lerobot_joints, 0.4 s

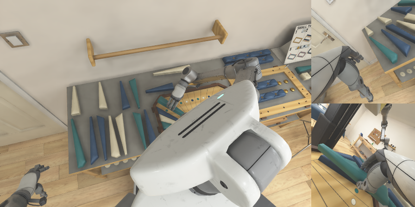R joints 9 71 -57 82 -36 67 43, 342 -364 906, -3 41 -91, -22 89 41, 31, tips 15 27 134, 25 74 135, 6 74 135, -11 74 132. L joints 29 88 -79 118 9 -18 70, 481 398 974, 0 0 -100, -91 42 0, 104, tips 9 10 133, 25 -112 135, 6 -113 135, -11 -113 131. Torso joints 912. Base. Camera 108 93 1839, 31 -37 -88, -71 -70 4
{"right_j1.pos": 9.3, "right_j2.pos": 71.4, "right_j3.pos": -57.1, "right_j4.pos": 81.7, "right_j5.pos": -36.2, "right_j6.pos": 67.2, "right_j7.pos": 42.6, "right_grip.pos": 30, "right_thumb_x.pos": 14.7, "right_thumb_y.pos": 26.9, "right_thumb_z.pos": 134.0, "right_index_x.pos": 25.0, "right_index_y.pos": 73.8, "right_index_z.pos": 135.3, "right_middle_x.pos": 6.1, "right_middle_y.pos": 74.4, "right_middle_z.pos": 135.3, "right_ring_x.pos": -11.3, "right_ring_y.pos": 74.2, "right_ring_z.pos": 131.6, "left_j1.pos": 29.4, "left_j2.pos": 88.0, "left_j3.pos": -78.9, "left_j4.pos": 117.8, "left_j5.pos": 8.8, "left_j6.pos": -18.3, "left_j7.pos": 69.6, "left_grip.pos": 100, "left_thumb_x.pos": 8.8, "left_thumb_y.pos": 9.9, "left_thumb_z.pos": 133.1, "left_index_x.pos": 24.9, "left_index_y.pos": -112.4, "left_index_z.pos": 134.9, "left_middle_x.pos": 6.5, "left_middle_y.pos": -112.6, "left_middle_z.pos": 135.3, "left_ring_x.pos": -11.4, "left_ring_y.pos": -113.2, "left_ring_z.pos": 131.3, "t1.pos": 911.9, "forward.pos": 0.0, "left.pos": 0.0, "turn_left.pos": 0.0}

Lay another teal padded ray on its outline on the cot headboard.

{"right_j1.pos": 8.8, "right_j2.pos": 70.1, "right_j3.pos": -57.2, "right_j4.pos": 80.0, "right_j5.pos": -35.9, "right_j6.pos": 67.3, "right_j7.pos": 41.2, "right_grip.pos": 16, "right_thumb_x.pos": 13.7, "right_thumb_y.pos": 45.9, "right_thumb_z.pos": 129.0, "right_index_x.pos": 24.4, "right_index_y.pos": 63.8, "right_index_z.pos": 133.2, "right_middle_x.pos": 6.7, "right_middle_y.pos": 68.9, "right_middle_z.pos": 133.1, "right_ring_x.pos": -11.3, "right_ring_y.pos": 70.2, "right_ring_z.pos": 130.6, "left_j1.pos": 29.4, "left_j2.pos": 88.0, "left_j3.pos": -78.9, "left_j4.pos": 117.9, "left_j5.pos": 8.8, "left_j6.pos": -18.3, "left_j7.pos": 69.6, "left_grip.pos": 100, "left_thumb_x.pos": 8.8, "left_thumb_y.pos": 9.9, "left_thumb_z.pos": 133.1, "left_index_x.pos": 24.9, "left_index_y.pos": -112.5, "left_index_z.pos": 134.8, "left_middle_x.pos": 6.5, "left_middle_y.pos": -112.5, "left_middle_z.pos": 135.3, "left_ring_x.pos": -11.4, "left_ring_y.pos": -113.2, "left_ring_z.pos": 131.3, "t1.pos": 911.9, "forward.pos": 0.1, "left.pos": 0.2, "turn_left.pos": 0.0}
